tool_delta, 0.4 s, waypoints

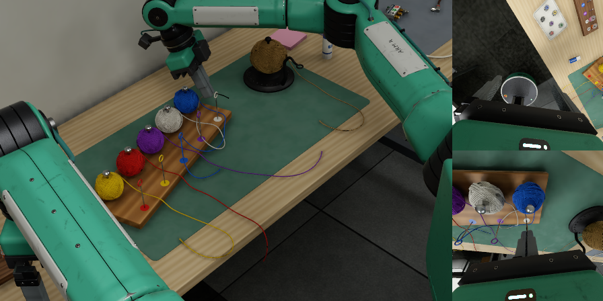R -88 868 1192, 37 92 -11, 28 0 96, 1. L -247 653 535, 0 100 0, 1 0 100, 110. Camera 1763, -4 66 75, 100 5 0

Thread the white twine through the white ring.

R500500502499501500516 L500499500
